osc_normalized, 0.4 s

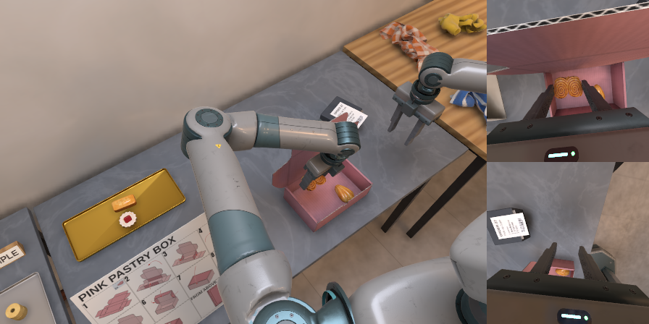R 615 -290 182, 0 0 -100, -90 -43 0, 56. L 542 3 123, 18 10 -98, 43 -90 -1, 71. Base. Camera 21 293 1057, 55 -8 -83, -17 -98 -2

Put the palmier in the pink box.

[0.000, 0.000, 0.000, 0.000, 0.000, 0.000, 0.12, -0.003, 0.020, -0.305, 0.000, 0.000, 0.000, -0.10, 0.000, 0.000, 0.000]
